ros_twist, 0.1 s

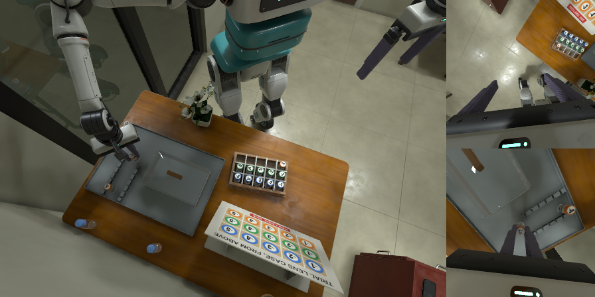R 263 -614 58, 0 0 -100, 7 -100 0, 22. L 420 133 379, 0 0 -100, 0 -100 0, 128. Base. Camera 652 -419 852, -34 15 -93, 38 93 1

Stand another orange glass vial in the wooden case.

right_twist: {linear: {x: 0.030, y: 0.077, z: 0.178}, angular: {x: 0.00, y: 0.01, z: 0.09}}
right_gripper: {position: 0.010}
left_twist: {linear: {x: 0.000, y: 0.000, z: 0.000}, angular: {x: 0.00, y: 0.00, z: 0.00}}
left_gripper: {position: 0.128}
cmd_vel: {linear: {x: 0.000, y: 0.000}, angular: {z: 0.00}}
